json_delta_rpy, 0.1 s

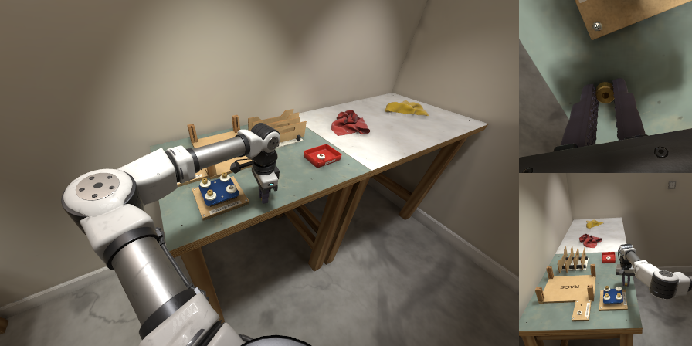R 729 97 16, 1 0 -100, 86 50 1, 17. Base. Camera 254 17 510, 76 15 -63, 19 -98 0

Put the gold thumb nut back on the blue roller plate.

{"arm": {"position": {"x": 0.0, "y": 0.0, "z": 6.9}, "grip": 0.00}}
